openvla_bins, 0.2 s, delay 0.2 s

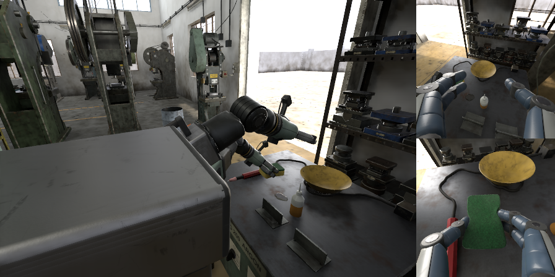R 278 137 868, 73 53 43, 27 36 -89, 47, tips 0 -34 145, 12 29 146, -12 31 147. L 259 -6 566, 72 18 67, 61 28 -74, 68, tips 0 43 146, 12 -42 147, -12 -42 147. Camera 540, -3 -93 -37

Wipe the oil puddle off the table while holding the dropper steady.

128 128 128 128 128 128 65 128 128 128 128 128 128 128 128 128 128 138 132 128 128 128 139 128 128 128 128 128 128 128 128 128
